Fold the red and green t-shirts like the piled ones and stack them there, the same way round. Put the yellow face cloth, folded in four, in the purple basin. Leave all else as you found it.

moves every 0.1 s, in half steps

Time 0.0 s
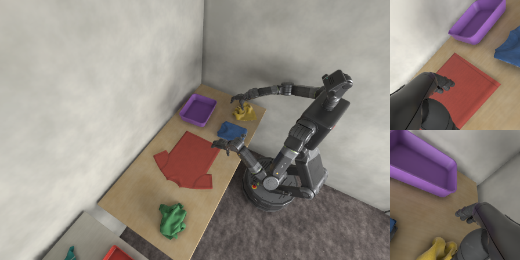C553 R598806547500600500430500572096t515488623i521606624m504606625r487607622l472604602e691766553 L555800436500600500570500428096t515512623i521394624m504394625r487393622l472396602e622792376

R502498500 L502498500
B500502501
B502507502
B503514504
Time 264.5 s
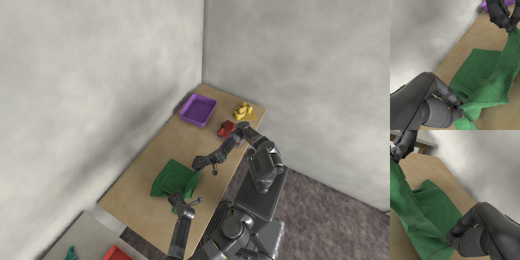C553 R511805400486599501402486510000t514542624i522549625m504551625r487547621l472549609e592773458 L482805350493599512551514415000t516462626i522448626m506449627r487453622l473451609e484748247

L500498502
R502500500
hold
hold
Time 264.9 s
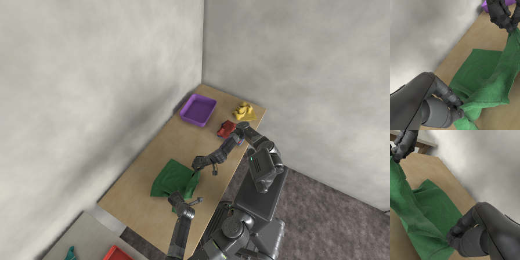C553 R511805400486599501402486510000t514542624i522549625m504551625r487547621l472549609e592773458 L482805351493599512551514415000t516462626i522448626m506449627r487453622l473451609e483748247

hold
hold
hold
hold
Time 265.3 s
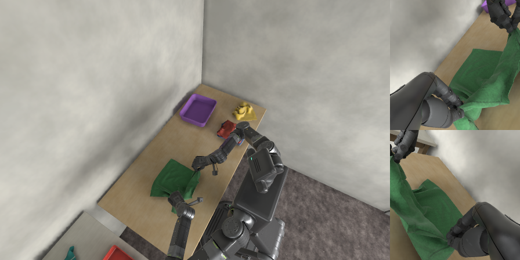C553 R512805400486599501402486510000t514542624i522549625m504551625r487547621l472549609e592773458 L482805351493599512551514415000t516462626i522448626m506449627r487453622l473451609e483748247

hold
hold
hold
hold
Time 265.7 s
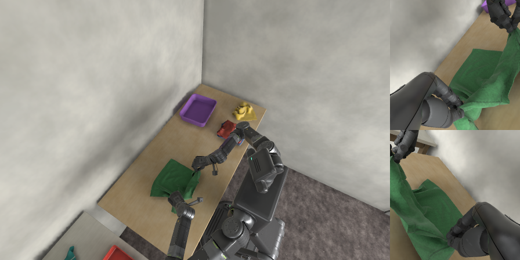C553 R511805400486599501402486510000t514542624i522549625m504551625r487547621l472549609e592773458 L482805351493599512551514415000t516462626i522448626m506449627r487453622l473451609e483748247

hold
hold
hold
hold
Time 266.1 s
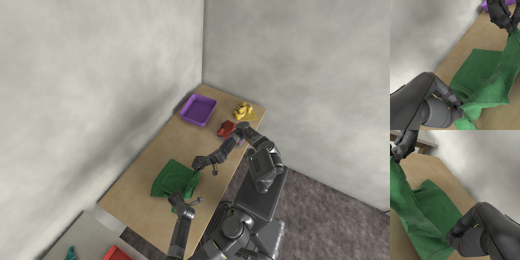C553 R511805400486599501402486510000t514542624i522549625m504551625r487547621l472549609e592773458 L482805351493599512551514415000t516462626i522448626m506449627r487453622l473451609e483748247

hold
hold
hold
hold
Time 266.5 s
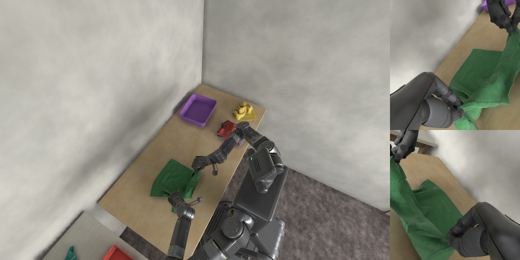C553 R511805400486599501402486510000t514542624i522549625m504551625r487547621l472549609e592773458 L482805351493599512551514415000t516462626i522448626m506449627r487453622l473451609e483748247

hold
hold
hold
hold
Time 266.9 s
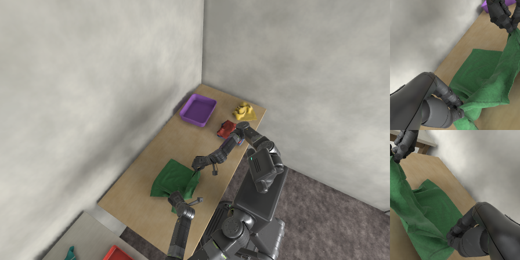C553 R511805400486599501402486510000t514542624i522549625m504551625r487547621l472549609e592773458 L482805351493599512551514415000t516462626i522448626m506449627r487453622l473451609e483748247

hold
hold
hold
hold
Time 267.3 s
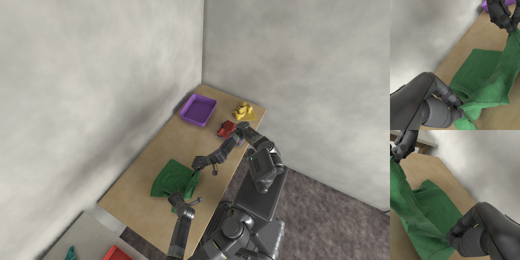C553 R511805400486599501402486510000t514542624i522549625m504551625r487547621l472549609e592773458 L482805351493599512551514415000t516462626i522448626m506449627r487453622l473451609e483748247

hold
hold
hold
R484474514500500504500 L482476512504498502500
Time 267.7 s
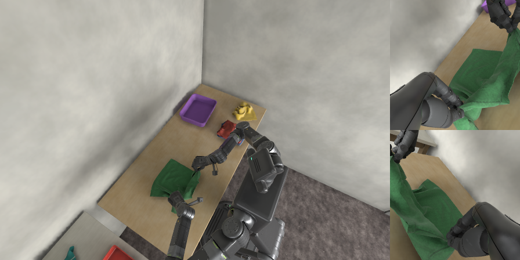C553 R511805400486599501402486510000t514542624i522549625m504551625r487547621l472549609e592773458 L482805351493599512551514415000t516462626i522448626m506449627r487453622l473451609e483748247

R468452530502500510500 L464452522508496504500
R460442538502502512500e490466518 L456442526508494506500
R460444536500502510500 L456444528508494506500
R460442538500502510500 L454444528508494506500
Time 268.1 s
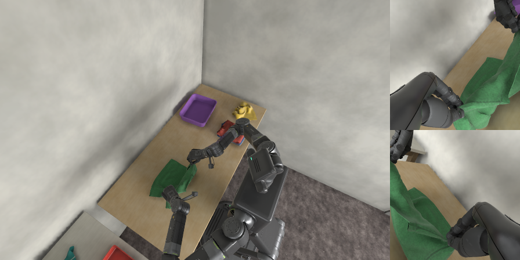C553 R502793408478598502403478511000t514542624i522549625m504551626r487547621l472549609e590767461 L472793357488598518554521419000t516462626i522448626m506449627r487453622l473451609e481746249

R460444536502502510500 L456444528508494506500
R460444536502504512500 L456444528508496508500
R460442536500502512500 L456442528510496508500e488484518
R460444538500502510500 L456442528510494506500e486480520
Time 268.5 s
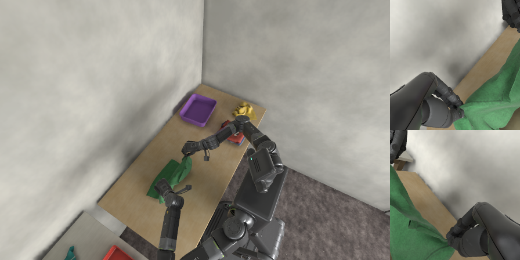C553 R493781416471596504405471513000t514543624i522549625m504551626r487547621l472549609e588762463 L462781363483596524556529422000t516462626i522448626m506449627r487453622l473451609e479743253

R460444538502502510500 L456444528508494506500
R462446534502502510500 L456448528508496506500
R460442536502504512500 L456444530508496508500
R460444534502504510500 L456444530508496508500
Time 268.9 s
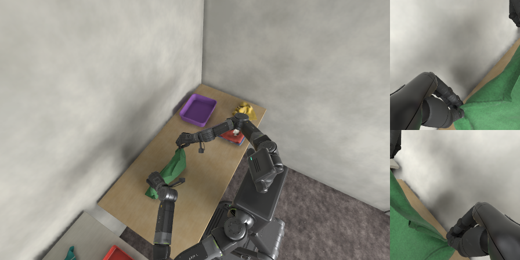C553 R484769424464593506408464514000t514543624i522549625m504551626r487547621l472549609e585757464 L452769370478593528557536426000t516462626i522448626m506449627r487453622l473451609e475740258

R460444534502504510500 L458444530508496506500
R460444534502502510500 L458442530508496506500
R460444536502502510500e482472502 L458442532508496506500
R462444536500504510500 L458442532508496508500
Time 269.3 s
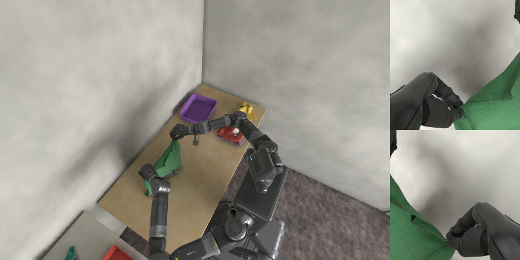C553 R475757432458591508411458515000t514543624i522549625m504551626r487547621l472549609e580752464 L442758377473591533558542430000t516462625i522448626m506449627r487453622l473451609e472738265

R462444536500504510500 L460444532506498508500
R460444536502504510500 L458446532506498506500e488480532
R460446536502504510500 L458446532508496506500
R460448536502504512500 L458448532510496508500
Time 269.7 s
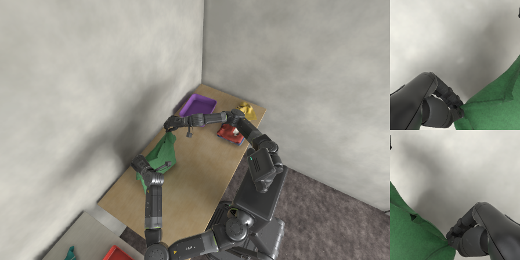C553 R465746440453588509414452517000t514543624i522549625m504551626r487547621l472549609e575748463 L432746385469588537557548434000t516462625i522448626m506449627r487453622l473451609e470734273

R458448536502504512500 L456448532510496508500
R456450536502504510500 L452450532508496508500
R454452536502504510500 L452450534506496508500
R452452538502504508500 L450452534506494506500
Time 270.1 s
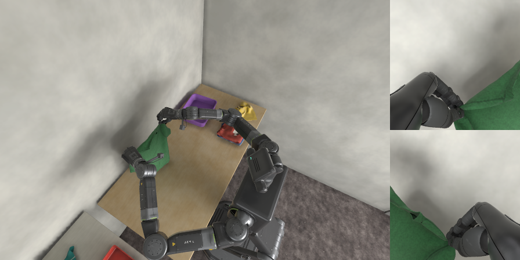C553 R455736448447584512418446519000t514543624i522549625m504551626r487547621l472549609e569744461 L421736392464584540556554438000t516462625i522448626m506449627r487453622l473451609e468731282

R452454538502506508500 L450454534504494504500e494476552
R450456538502506508500 L448458534506494506500e496478552
R454464534502506508500 L452464532506494508500
R472478520502504506500 L470478520
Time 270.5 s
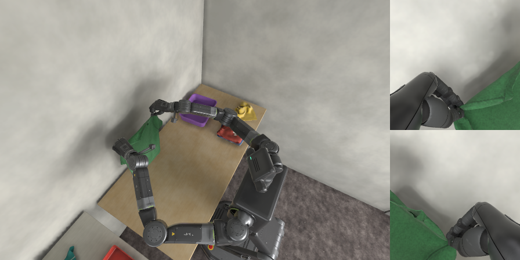C553 R444728457444581515422442521000t514543624i522549625m504551626r487547621l472549609e561738457 L410728400459581542557558442000t516462625i522448626m506449627r487453622l473451609e467727293

R492492506
hold
hold
hold
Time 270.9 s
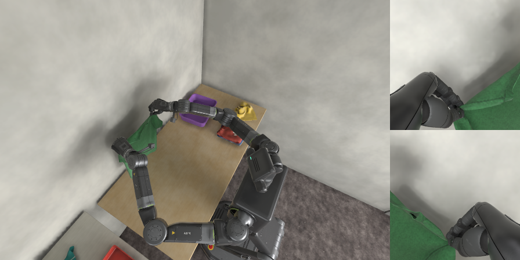C553 R444727457443581515422441521000t514543624i522549625m504551626r487547621l472549609e560738456 L410728400459581542557559442000t516462625i522448626m506449627r487453622l473451609e467727294

hold
hold
hold
hold
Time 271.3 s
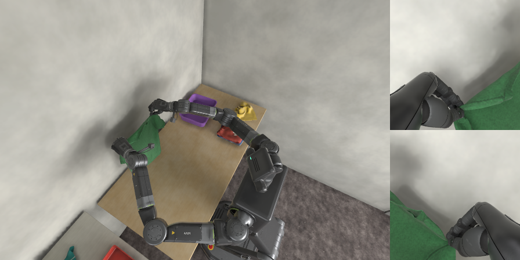C553 R444728457443581515422441522000t514543624i522549625m504551626r487547621l472549609e560738456 L410728400459581542557559442000t516462625i522448626m506449627r487453622l473451609e467727294

hold
L502496498
hold
hold
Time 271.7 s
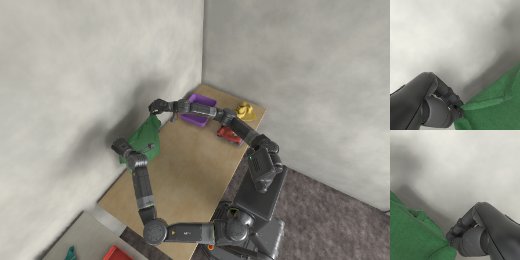C553 R444727457443581515422441521000t514543624i522549625m504551626r487547621l472549609e560738456 L410728400459581542557559442000t516462625i522448626m506449627r487453622l473451609e467727294

hold
hold
hold
hold
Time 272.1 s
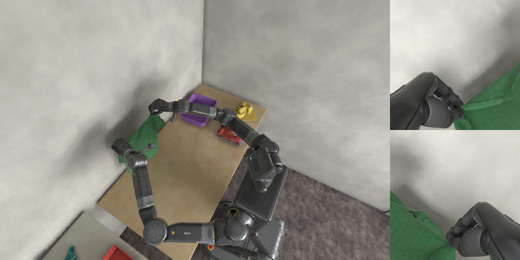C553 R444727457443581515422441522000t514543624i522549625m504551626r487547621l472549609e560738456 L410728400459581542557559442000t516462625i522448626m506449627r487453622l473451609e467727294

hold
hold
hold
hold
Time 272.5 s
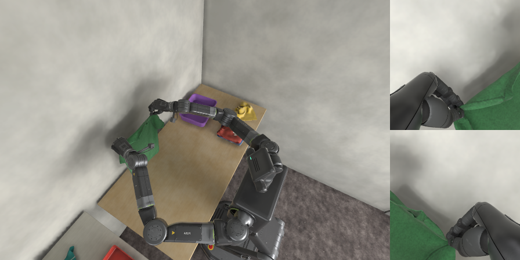C553 R444727457443581515422441521000t514543624i522549625m504551626r487547621l472549609e560738456 L410728400459581542557559442000t516462625i522448626m506449627r487453622l473451609e467727294

hold
hold
hold
hold
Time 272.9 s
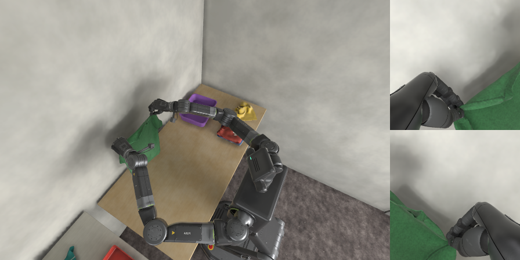C553 R444727457443581515422441522000t514543624i522549625m504551626r487547621l472549609e560738456 L410728400459581542557559442000t516462625i522448626m506449627r487453622l473451609e467727294

hold
hold
hold
hold
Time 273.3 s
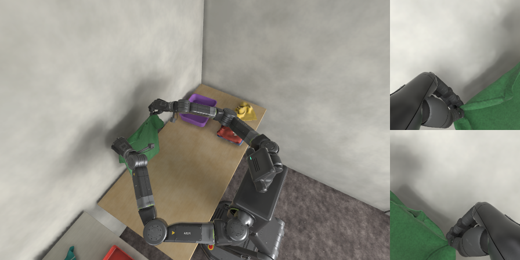C553 R444727457443581515422441522000t514543624i522549625m504551626r487547621l472549609e560738456 L410728400459581542557559442000t516462625i522448626m506449627r487453622l473451609e467727294

hold
R502502498 L504502498
R502524496500500498500 L502524494500502498500
R504550492500498496500 L502548488
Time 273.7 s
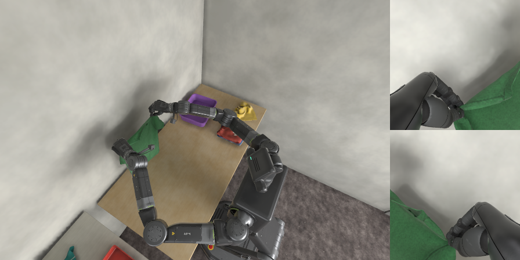C553 R444731456444581515421442521000t514543624i522549625m504551626r487547621l472549609e560739456 L410731399460581542557558442000t516462625i522448626m506449627r487453622l473451609e467728293

R506562488500496496500e514526506 L506562484496504496500
R512562484500496494500 L512560482494504496500
R524554480498496492500 L524552476494504494500
R536548474498496492500 L536548472494506494500
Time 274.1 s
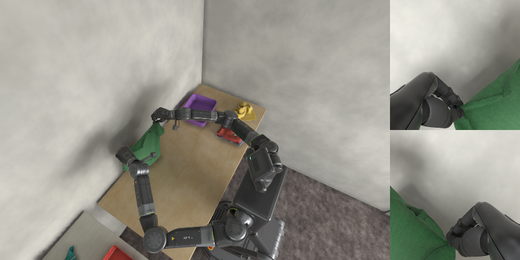C553 R447744453447584513418446519000t514543624i522549625m504551626r487547621l472549609e564745458 L413744395464584540557554438000t516462625i522448626m506449627r487453622l473451609e467734288

R542542472498496492500 L542542470494506494500e506510458
R544542470498494492500 L544542470494504494500
R544540470498496492500 L544538470496504496500
R544540470498496492500 L544540470494504496500
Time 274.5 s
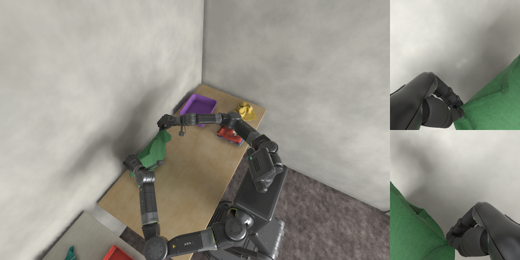C553 R456754446452587510415451518000t514544624i522549625m504551626r487547621l472549609e570750460 L422754388468587538556550434000t516462625i522448626m506449627r487453622l473451609e469737279

R542540468498496492500 L544540470494504494500
R544542470498494492500 L544542470494504494500
R544540470500494492500 L544540470492506494500
R544540470500494490500 L544540470492506494500
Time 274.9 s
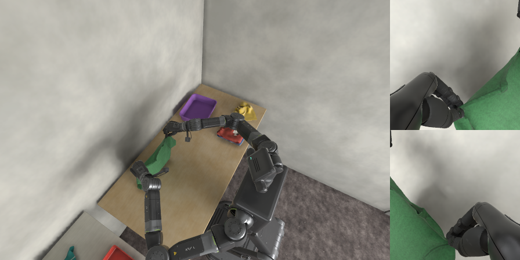C553 R465763439456590508412456515000t514544624i522549625m504551626r487547621l472549609e577755462 L431763382473590535556544430000t516462625i522448626m506449627r487453622l473451609e471740271

R544540470498494488500 L544538472492506494500
R544540472498494488500 L546540472492506492500
R546540470498494490500e524506508 L546540470492506492500e510500472
R546538470498496490500 L546540470492506494500e510496474
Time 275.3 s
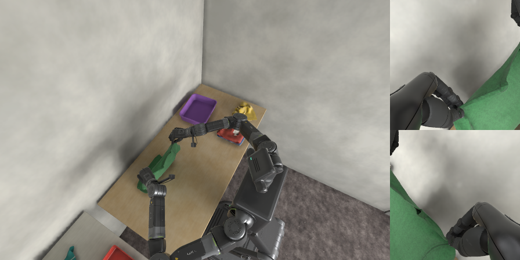C553 R475773433463593505408463511000t514544624i522549625m504552626r487547621l472549609e582757463 L441772375478593530555537425000t516462625i522448626m506449627r487453622l473451609e473741264

R544538470500496490500 L544536472492504494500e510502476
R544538470500494490500 L544536470492504494500
R544540470498494490500 L546540470492506494500
R544538470498494490500 L546538470492506494500
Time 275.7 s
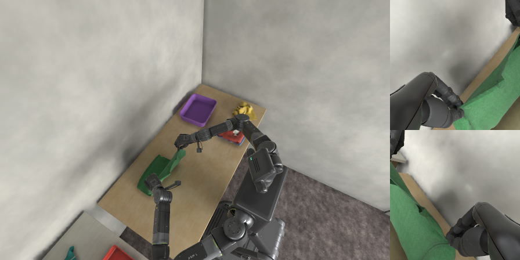C553 R484781426470595503405470508000t514544624i522549625m504552626r487547621l472549609e587760464 L450781369483595526553531421000t516462625i522448626m506449627r487453622l473451609e476743259

R546538470500496490500 L544538470492504494500
R546538470500496490500 L544538472490504494500
R544538470500496490500 L546538472490504494500
R544538470500496490500 L546538472492504494500
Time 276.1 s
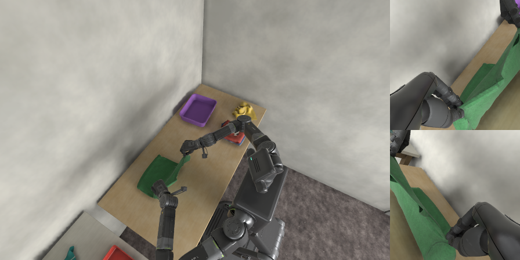C553 R493790419477597502403477505000t514544624i522549625m504552626r487547621l472549609e591763463 L460790362488597520552523418000t516462625i522448626m506449627r487453622l473451609e478744254

R546540470498496490500 L546538470492504494500
R546538470498496490500 L546538470490504496500
R544538470500496488500 L546538470490504496500
R544538470500496488500e510508496 L546538470492504494500
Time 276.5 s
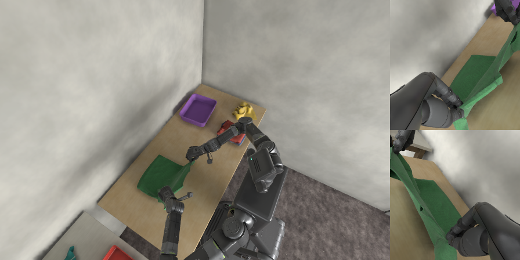C553 R503799413485599501401484503000t514544624i522549625m504552626r487547621l472549609e595766463 L470799355492599514550516415000t516462625i522448626m506449627r487453622l473451609e481746250

R544538468500496490500e512510496 L546538470492504494500
R542536472500496490500e512512496 L542534474492504494500
R528522482e506510496 L528522484494502496500
Re502502500
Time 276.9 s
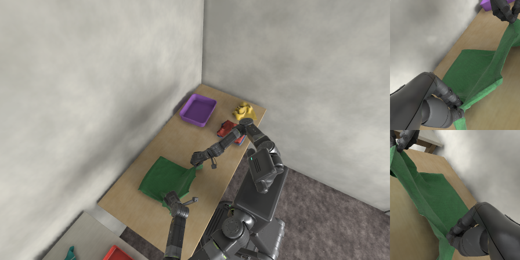C553 R510805408490599501401490501000t514545624i522548625m504552626r487547621l472549609e597768462 L477805350495599509549511414000t516462625i522448626m506449627r487453622l473451609e483747247

L500498500
hold
hold
hold
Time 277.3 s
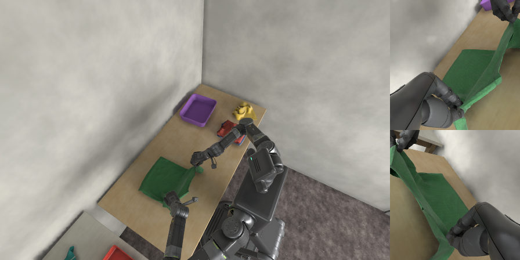C553 R510805408490599500401490501000t514545624i522548625m504552626r487547621l472549609e597768462 L476805350495599509549510414000t516462625i522448626m506449627r487453622l473451609e483747247

hold
hold
hold
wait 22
R514512494500500498500 L514512494498500500500
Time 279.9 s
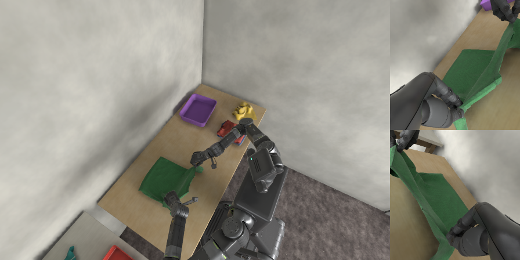C553 R510805408490599500401490501000t514545624i522548625m504552626r487547621l472549609e597768462 L477805350495599509549510414000t516462625i522448626m506449627r487453622l473451609e483747247

R528526488 L526526488496500498500
R534532486500500496500 L534532484496500498500
R534530486500500496500 L534530486496500498500
R532530486500502496500 L532532486496500498500
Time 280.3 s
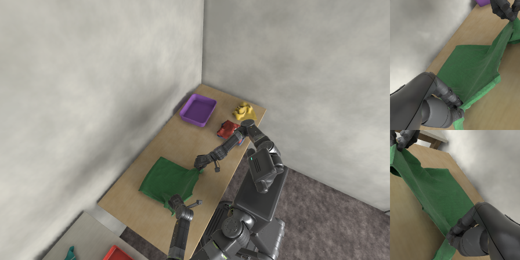C553 R517812404493600500400493501000t514545624i522548625m504552626r487547621l472549609e600771461 L483812347497600506549507413000t516462625i522448626m506449627r487453622l473451609e485750246

R532532486500502494500 L532532486496502498500
R532532488500500494500 L530530486496502498500e504508502
R532532488500500494500 L530532488494500496500
R532530488 L532532488494498496500
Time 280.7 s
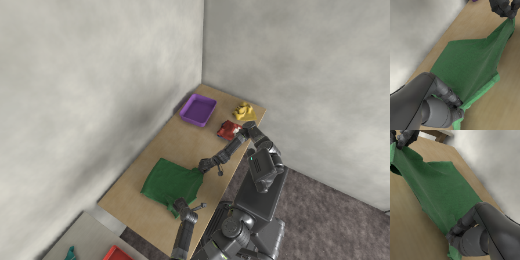C553 R524819401497600500400497502000t514545624i522548625m504552626r487547621l472549609e604774459 L490819344499600503549503413000t516462625i522448626m506449627r487453622l473451609e486752246

R532532488500502494500 L532532488494498496500
R532532488500502494500 L530532490494498498500
R530532490500502494500m501488494 L530532490494498498500
R530534490500502492500 L532532490494498496500
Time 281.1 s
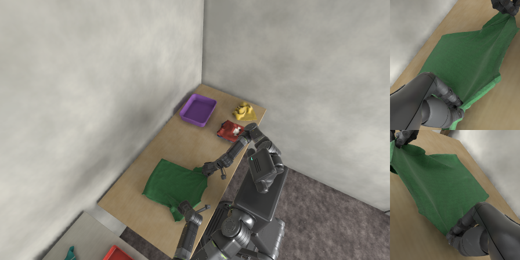C553 R531826399501600500400501503000t514545624i522548625m504552626r487547621l472549609e608777457 L497826341501600499551498414000t516462625i522448626m506449627r487453622l473451609e486757247

R530534490500504492500 L532532490494498496500
R530532488500504494500e510510494 L532532488494496496500
R532530486500504494500 L532530488494496496500
R532528486500504492500 L534528488494496496500
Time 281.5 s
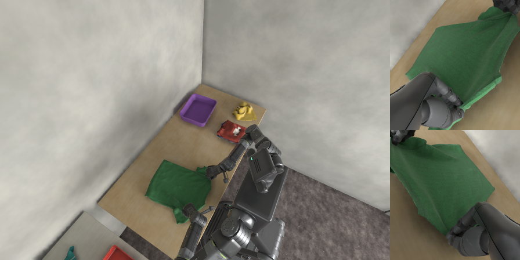C553 R538833396506600500400506506000t514545624i522549625m505552626r487547621l472549609e610779456 L504833338504600494553493415000t516462625i522448626m506449627r487453622l473451609e488762248

R532524486498506492500 L532524486496494498500
R518514492 L520514490
L506504498498498500500
R500500500
